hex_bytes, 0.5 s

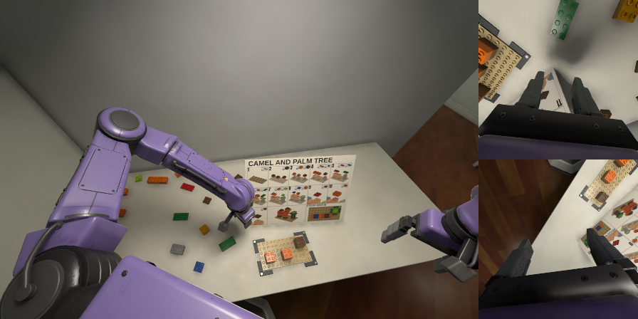R 394 450 114, 0 100 0, -81 0 59, 94. L 11 682 284, 6 100 5, -68 0 74, 49. Base. Camera 1535, 0 76 65, 100 0 0

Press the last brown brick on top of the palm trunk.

800800800800800800000680D778387C77636477BE800800800
